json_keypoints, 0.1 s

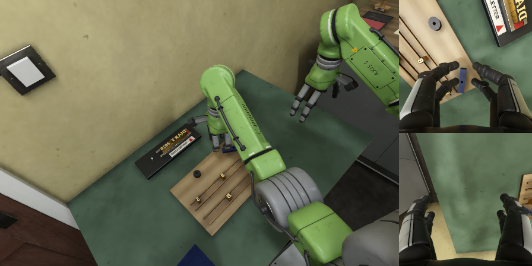R 421 -184 130, 0 0 -100, 0 100 0, 126, tips 18 -74 147, 18 74 147, -18 74 147, -18 -74 147. L 542 111 70, 4 7 -100, 91 -41 1, 24, tips 18 20 146, 18 -20 147, -18 -20 146, -18 20 146. Base. Camera 160 336 703, 56 -25 -79, -57 -81 -16
{"right": {"points": [420.9, -184.0, 249.7, 420.6, -256.9, 129.7, 420.6, -110.8, 129.8], "thumb": [18.4, -73.8, 146.7], "index": [18.4, 73.7, 146.7], "middle": [-18.4, 73.7, 146.7], "ring": [-18.4, -73.7, 146.7]}, "left": {"points": [536.8, 101.9, 189.7, 561.8, 102.0, 70.3, 521.9, 119.7, 69.9], "thumb": [18.4, 20.0, 146.1], "index": [18.4, -19.7, 146.7], "middle": [-18.4, -20.3, 146.2], "ring": [-18.4, 20.0, 146.5]}, "base": [0.0, 0.0, 0.000]}

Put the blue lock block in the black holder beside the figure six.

{"right": {"points": [420.9, -184.0, 249.6, 420.8, -257.0, 129.6, 420.8, -110.9, 129.7]}, "left": {"points": [522.6, 82.3, 179.4, 543.1, 73.8, 59.4, 504.4, 94.8, 59.4], "index": [18.4, -20.0, 146.8], "middle": [-18.4, -20.3, 146.1], "ring": [-18.4, 19.9, 146.4]}, "base": [-0.1, 0.0, 0.000]}
